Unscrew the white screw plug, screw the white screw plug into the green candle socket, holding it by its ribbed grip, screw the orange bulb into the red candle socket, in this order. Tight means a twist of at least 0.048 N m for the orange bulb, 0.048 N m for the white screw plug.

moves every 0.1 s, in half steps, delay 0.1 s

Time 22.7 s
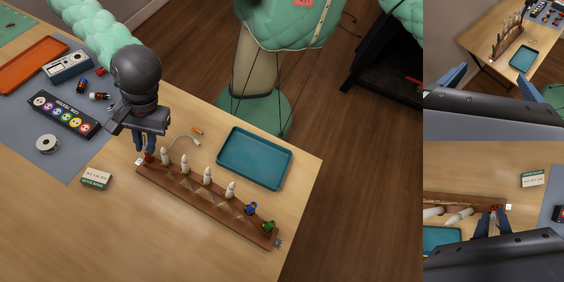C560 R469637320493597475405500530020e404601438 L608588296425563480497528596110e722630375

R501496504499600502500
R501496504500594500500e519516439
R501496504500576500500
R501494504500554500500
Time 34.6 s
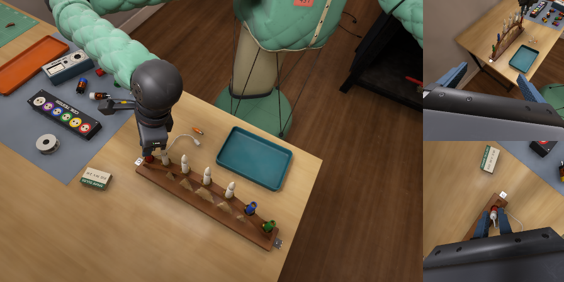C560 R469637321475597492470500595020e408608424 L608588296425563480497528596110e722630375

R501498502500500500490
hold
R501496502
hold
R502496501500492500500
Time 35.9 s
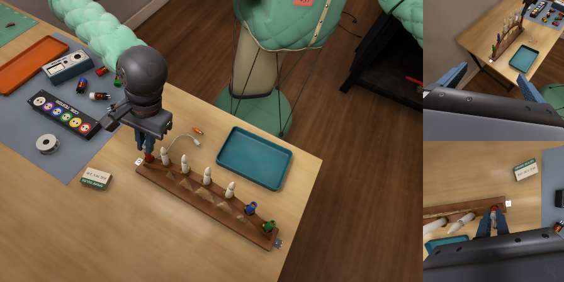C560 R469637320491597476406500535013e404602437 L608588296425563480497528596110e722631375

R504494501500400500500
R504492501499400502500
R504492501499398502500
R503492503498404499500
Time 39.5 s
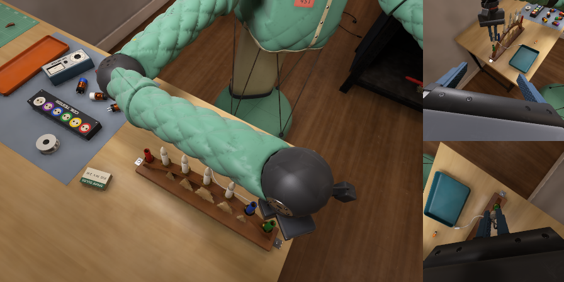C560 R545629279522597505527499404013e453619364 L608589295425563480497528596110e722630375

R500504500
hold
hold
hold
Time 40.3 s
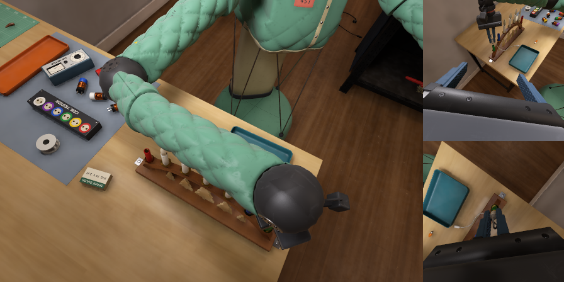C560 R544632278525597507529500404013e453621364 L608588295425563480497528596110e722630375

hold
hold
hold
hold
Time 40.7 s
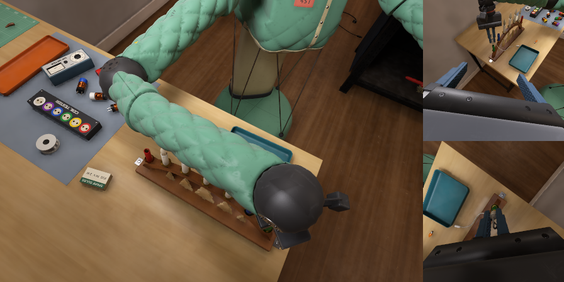C560 R544632278525597507529500404013e453621364 L608588296425562480497528596110e722630375

hold
hold
hold
hold
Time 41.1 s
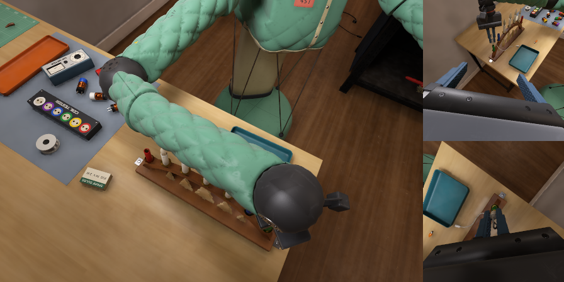C560 R544632278525597507529500404013e453621364 L608588296425563480497528596110e722630375

hold
hold
hold
hold
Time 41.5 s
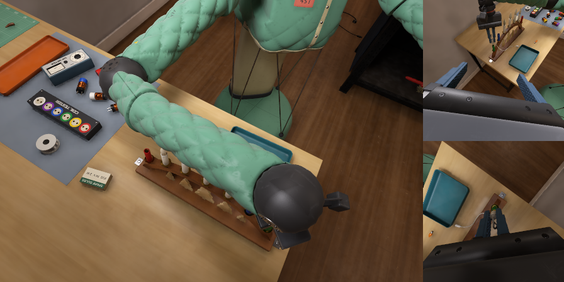C560 R544632278525597507529500404013e453621364 L608588296425563480497528596110e722630375

hold
hold
hold
hold
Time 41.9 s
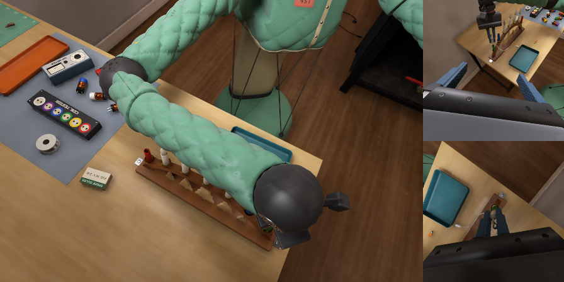C560 R544632278525597507529500404013e453621364 L608588296425563480497528596110e722630375

hold
hold
hold
hold
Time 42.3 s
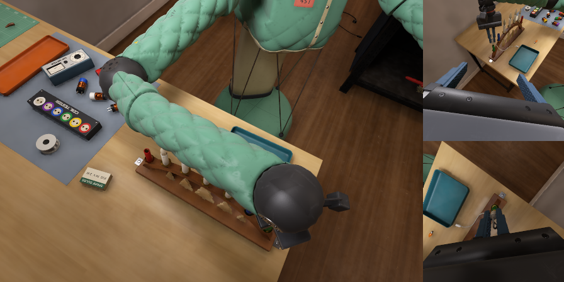C560 R544632278525597507529500404013e453621364 L608588296425563480497528596110e722630375

Re504482495
Re497464497
Re494454498
Re497454497
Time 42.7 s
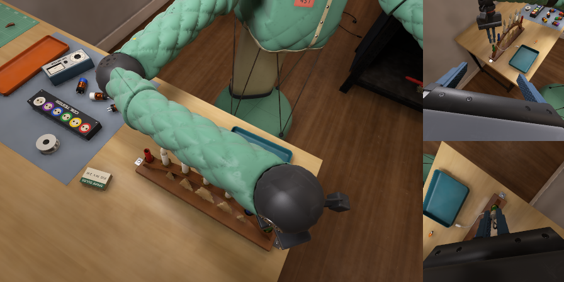C560 R544632278525597508530500404013e452617365 L608588295425562480497528596110e722630375

Re496454499
Re501458496
Re503458497 Le493502496
Re503454497 Le493504496
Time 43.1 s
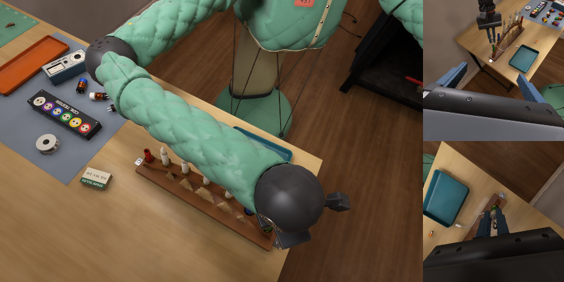C560 R545632278525597508530500404013e449607366 L608588296425562480497528596110e722630375

Re505456497 Le491506495
Re505458497
Re510456494
Re509454496
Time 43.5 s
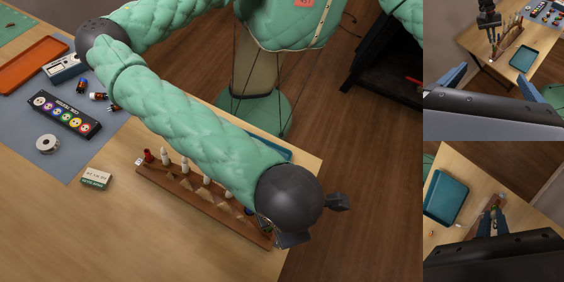C560 R544632278525597507529500404013e447596368 L608588296425563480497528596110e722630375

Re512458495
Re512470493
hold
hold
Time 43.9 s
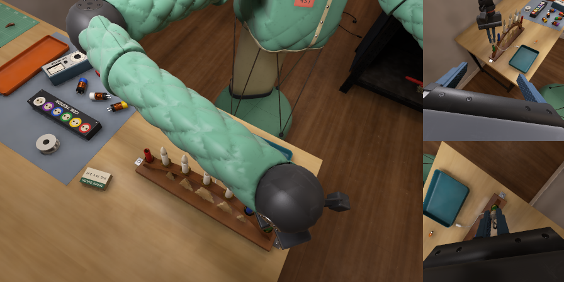C560 R544632278525597508529500404013e447587369 L608588296425562480497528596110e722630375

hold
R501502502
R499508502
R499510502
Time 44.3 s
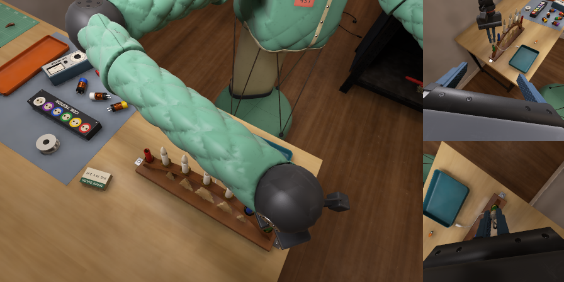C560 R544632278525597507529500404013e447587369 L608588295425563480497528596110e722630375

R501508502
R501508502
R501506502
R501504502
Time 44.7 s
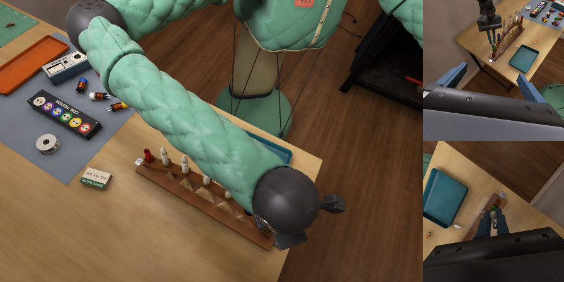C560 R544635278525597507529500404013e446588369 L608588296425563480497528596110e722630375

R501504502
R501504502
R501506502
R501506502500500500500
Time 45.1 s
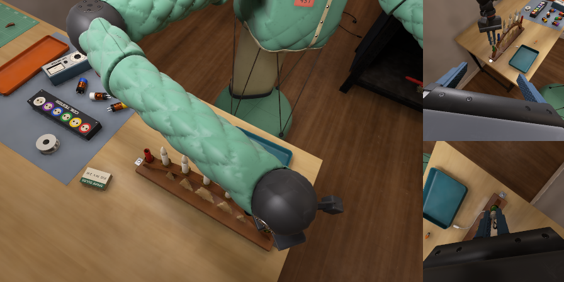C560 R544636278525597508529500404013e446588369 L608588296425562480497528596110e722630375

R502508501
hold
hold
hold
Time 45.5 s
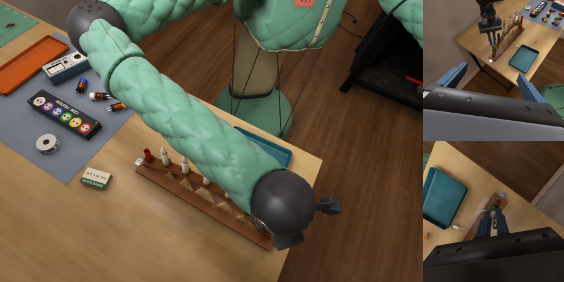C560 R544637278525597508530500404013e446589369 L608588296425562480497528596110e722630375

hold
R502500501500528500500
R502498501500556500500
R502498501500582500500e489492511
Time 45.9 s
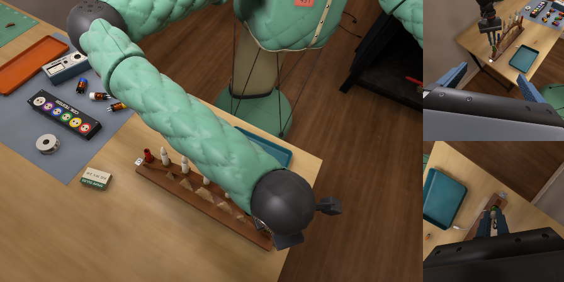C560 R544637278525597506523500403013e446589369 L608588296425562480497528596110e722630375

R500498500500596500500
R500498500499602502500
R500498500500600500500
R500498500500598500500e507484496
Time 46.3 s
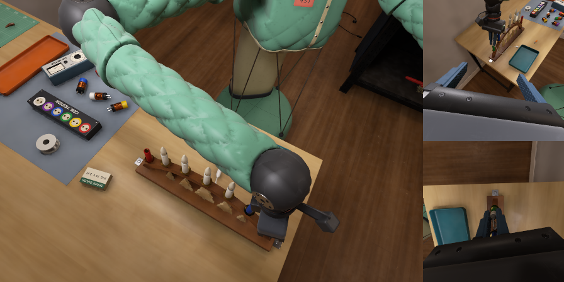C560 R544637278523597489460500408013e442587373 L608588296425562480497528596110e722630375

R502498501500598500500
R501498502500600500500
R501498502500600500500e527484478
R499498502501602498500
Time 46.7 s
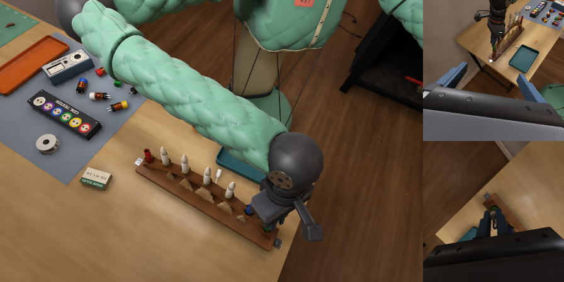C560 R544637277511597476410499456013e442583374 L608588296425562480497528596110e722630375

R501498502501604498500
R501498502500606500500e548486463
R501498504500594500500
R501498504500576500500
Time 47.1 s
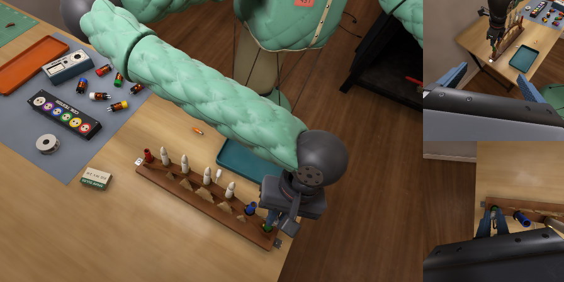C560 R543637277492597475405499530013e448579369 L608588295425563480497528596110e722630375

R501498504500546500500
hold
hold
hold
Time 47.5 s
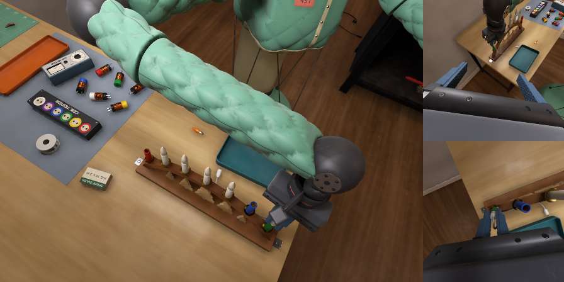C560 R543637277484596480421500562013e452577366 L608588295425563480497528596110e722630375

R503498503500500500510
R503498503500500500507
hold
hold
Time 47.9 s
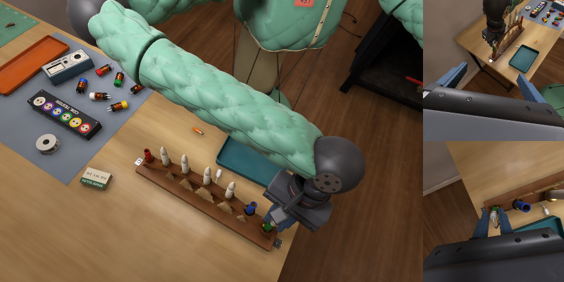C560 R543637277483596480422500562020e452577366 L608588296425563480497528596110e722630375

R501496502500496500500
R501496502500474500500e500500500
R501496502500448500500
R501494502500420500500
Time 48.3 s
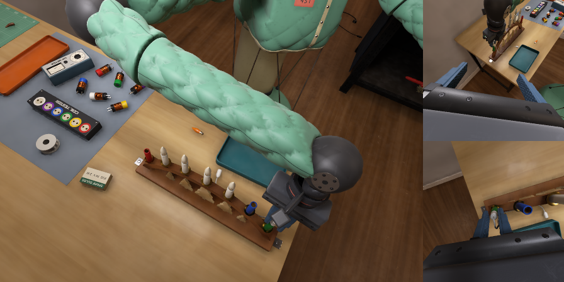C560 R543638277486597478415500552020e451577367 L608588295425562480497528596110e722630375

R501496502500402500500
R501496502500396500500e475524516
R503496503500396500500
R505496504500400500500
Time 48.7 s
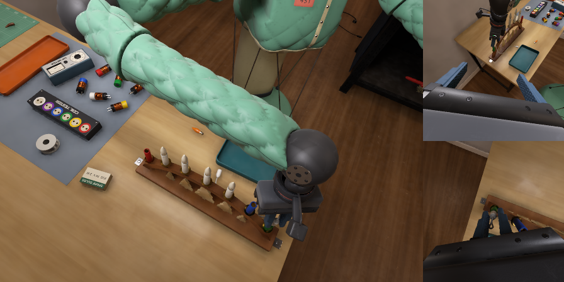C560 R544637277503597474401499485020e445580372 L608588296425563480497528596110e722630375

R505496504501400498500e496524499
R503496503500400500500
R501496502500402500500
R501496502500400500500
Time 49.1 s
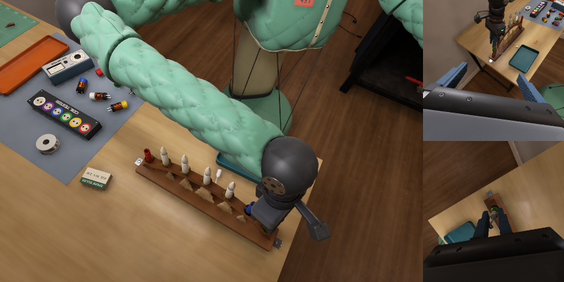C560 R544637278519597483435500424020e441584374 L608588296425562480497528596110e722630375

R501496502501400498500e523514477
R503496505500400500500
R503494505500410500500
R503496505500424500500
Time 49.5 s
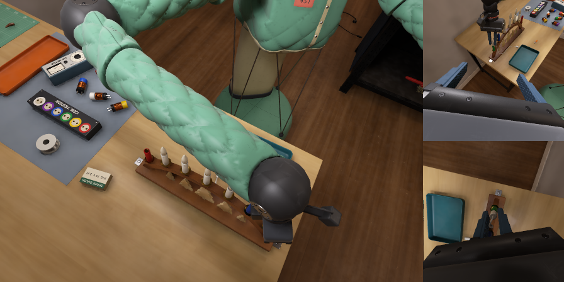C560 R544637278526597500501500400020e443587372 L608588295425563480497528596110e722630375

R501498502500452500500
R499496502500478500500
hold
hold
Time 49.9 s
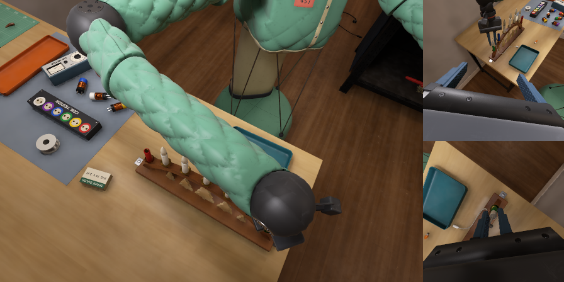C560 R544637278525597508530500405020e446589369 L608588295425563480497528596110e722630375

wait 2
R501498502500502500490
hold
R501496502
hold
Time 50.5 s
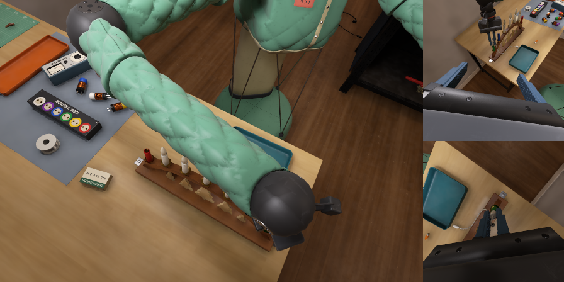C560 R544637278525597508529500404013e446589369 L608588296425562480497528596110e722630375

R501496502500510500500
R501496502499534502497
R502496501499562502497e495496505
R502496501500584500506
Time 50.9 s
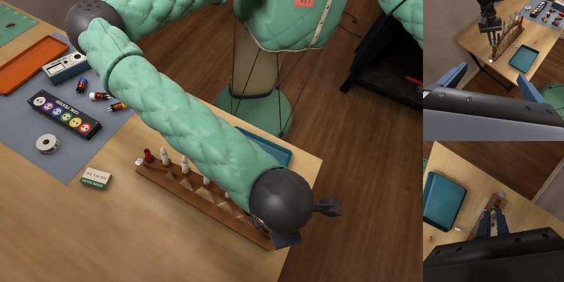C560 R544637278525597505519500402013e445589370 L608588296425562480497528596110e722630375

R502496501500596500500e491488510
R502496501500600500500
R502496501500598500500
R502496501500598500500e507484496
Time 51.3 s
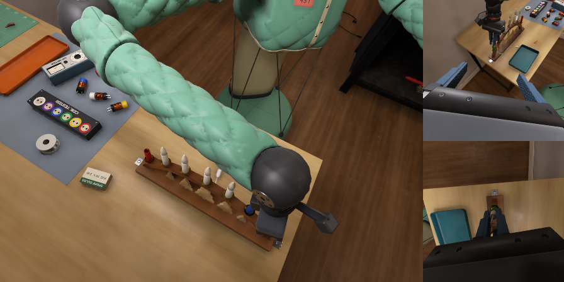C560 R544637278523597488455500410013e442586374 L608588296425563480497528596110e722631375

R502496501500596500500
R499496502500600500500
R499496502501600498500e529484477
R499496502501604498500
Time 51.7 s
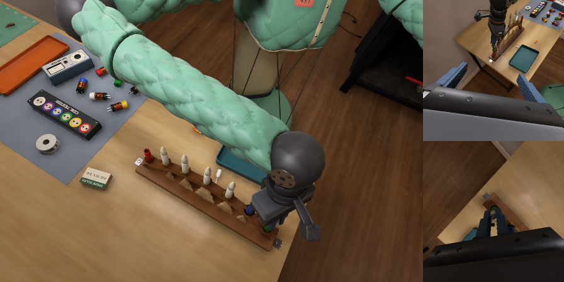C560 R544637277509597476408499462013e443582374 L608588296425562480497528596110e722630375

R501496502500606500500
R501496502500602500500e548486463
R501496502500588500500
R501496502500566500500
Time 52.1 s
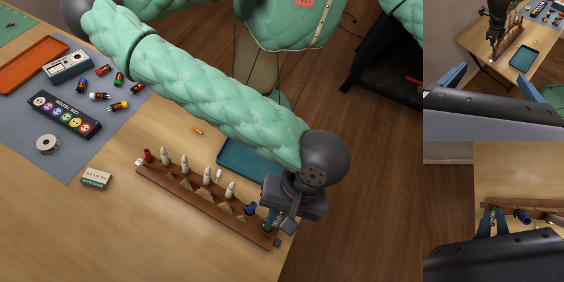C560 R543637277490597476406499535013e449577369 L608588295425563480497528596110e722630375

R501496502500536500500
hold
hold
R501496502 L501496502
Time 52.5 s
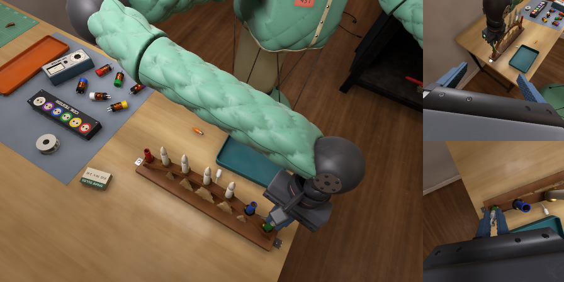C560 R543637277484597480421499562013e452576366 L608588296425563480497528596110e722630375

R501496502
R501496502500500500510
R501496502500500500507
hold
hold
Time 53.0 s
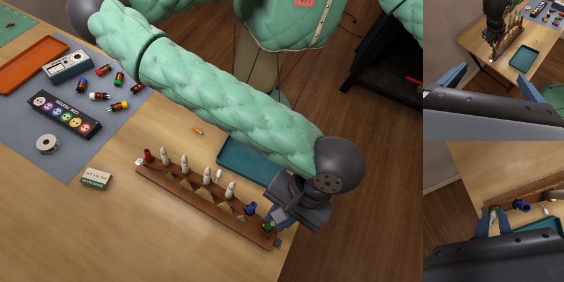C560 R543637277484597480421499562020e452576366 L608588295425562480497528596110e722630375

R501496502498492499500
R501496502500466500500
R501496502500440500500e488512507
R503496503500416500500
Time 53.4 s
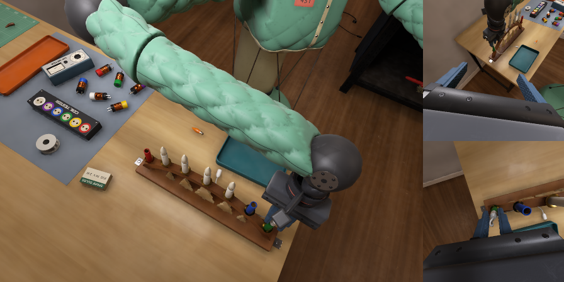C560 R543637277487597478412499548020e451577367 L608588295425562480497528596110e722630375

R503496503500400500500
R503498503500394500500e477524514
R504496501501398498500
R504496501501400498500
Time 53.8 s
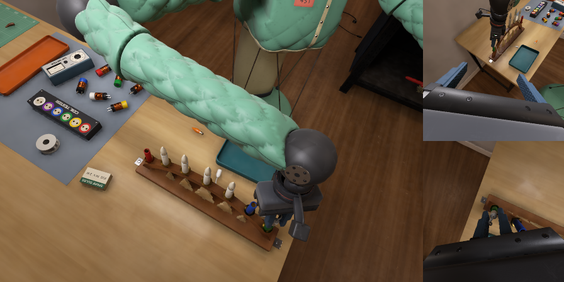C560 R544637278504597475402499481020e444580372 L608588296425563480497528596110e722630375

R503498503500400500500e496522499
R501496502500400500500
R503496505500400500500
R503498505500400500500 L503498503
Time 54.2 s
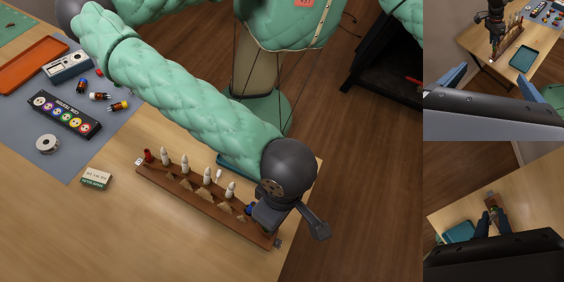C560 R544637277520597485440500420020e442584374 L608588296425562480497528596110e722630375

R503496505500400500500e526516474
R501496504500402500500
R501494504500412500500
R501496504500432500500 L501496504
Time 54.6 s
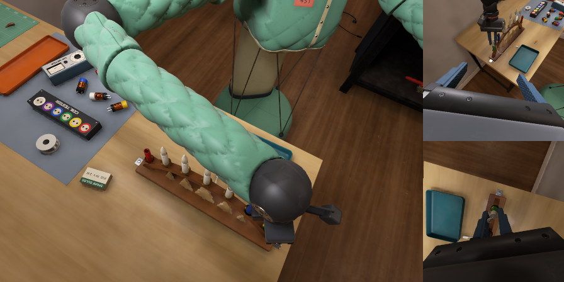C560 R544637278525597501506500400020e444587372 L608588295425563480497528596110e722630375

R501496502500462500500
hold
R501496502
hold
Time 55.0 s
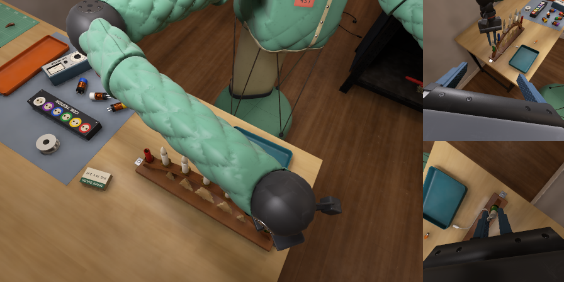C560 R544637278524597508530500404020e446588369 L608588296425563480497528596110e722630375

R501496502500500500490
hold
hold
hold
R501498502500506500500
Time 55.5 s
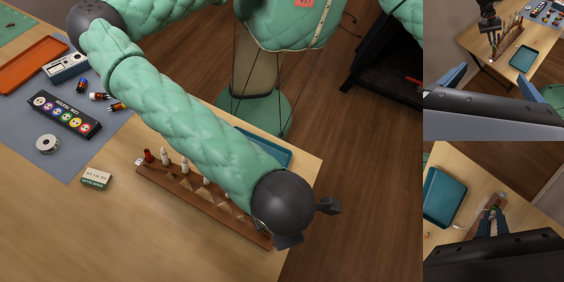C560 R544637278524597508530500404013e446588369 L608588296425563480497528596110e722630375

R501498502500530500496e502496499
R501498502500558500500
R502498501500580500500
R502498501500594500500
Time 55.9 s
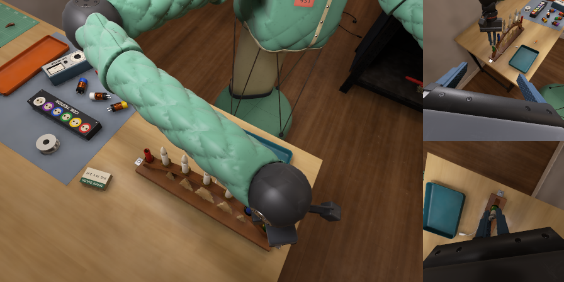C560 R544637278526597500502500400013e444587371 L608588296425562480497528596110e722630375

R502498501500600500500e496486505
R502498501500600500500
R502498501500596500500
R500498500500600500500
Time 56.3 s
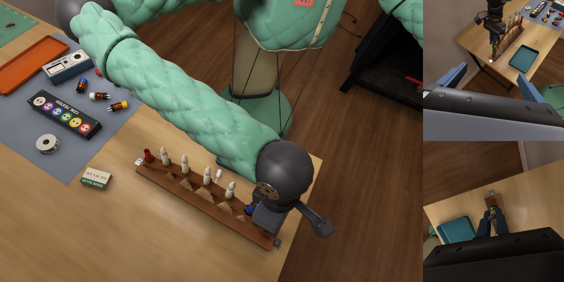C560 R544637278519597483436500423013e441584374 L608588296425562480497528596110e722630375

R499498502500598500500e524484482
R499498502500598500500
R499498502500602500500
R499498502500606500500e543486466
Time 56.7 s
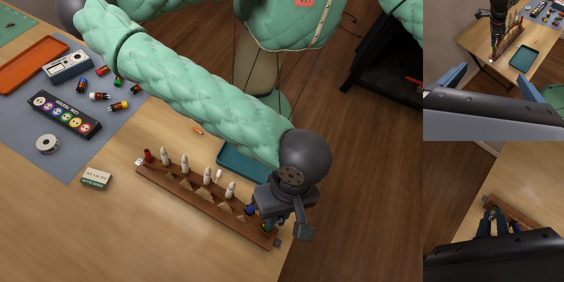C560 R544637277504597475401499484013e443580373 L608588296425562480497528596110e722630375

R501498502500606500500
R501498502498594499500e545486467 L503496503
R501498502498574499500
R501496502500542500500
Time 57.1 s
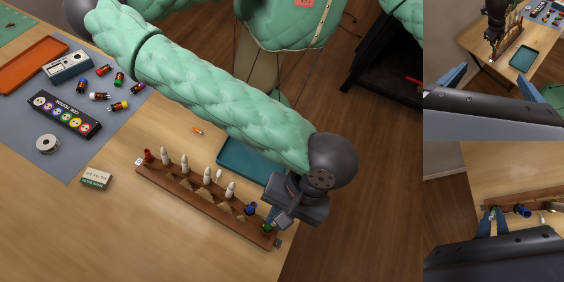C560 R543637278486597478414500552013e450576368 L608588295425563480497528596110e722630375

L499496504
R499496502
hold
R501496502500500500510
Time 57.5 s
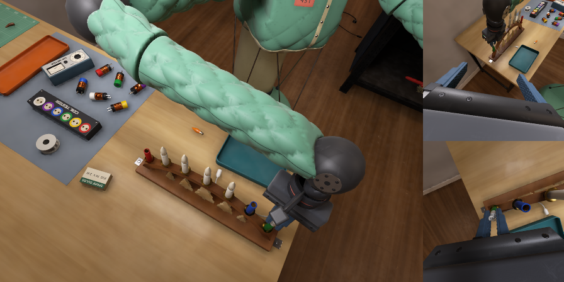C560 R543637278484597480421500562013e452576367 L608588296425563480497528596110e722630375

R501496502500500500507 L503498503
hold
hold
R501496502500494500500
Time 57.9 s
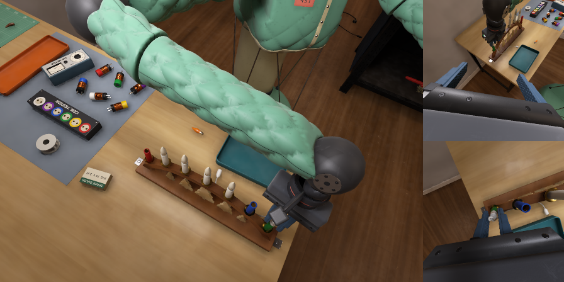C560 R543637277484597480421500562020e452576366 L608588296425563480497528596110e722630375

R501496502500472500500
R501498502500446500500 L501496502
R503498503498420499500e480516513
R503496503500402500500
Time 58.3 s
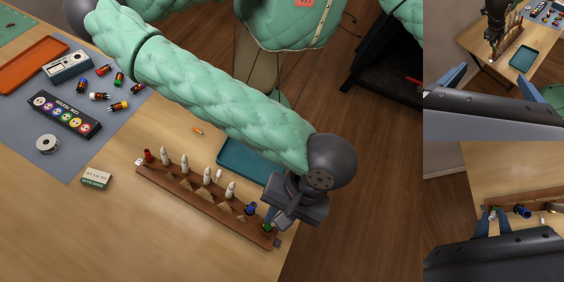C560 R543637278490597477408499539020e450577368 L608588296425562480497528596110e722630375

R503494503500396500500
R504496501500398500500e483524510
R504496501501396498500
R503498503501398498500
